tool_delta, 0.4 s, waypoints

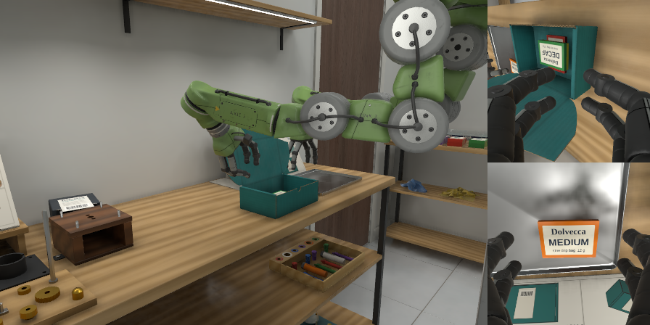R 224 288 1366, 0 100 0, -74 0 -67, 117, tips 19 -67 146, 18 66 147, -18 66 147, -18 -66 146. L 5 217 985, 44 77 47, -53 64 -55, 30, tips 18 23 147, 18 -23 147, -18 -23 147, -18 23 147. Base. Camera 377, 0 20 98, 100 1 0

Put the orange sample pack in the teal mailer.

R482501569500500501499t500500500i500500500m500500500 L500500500500500500501i500500500m500499499r500500500 B500500500
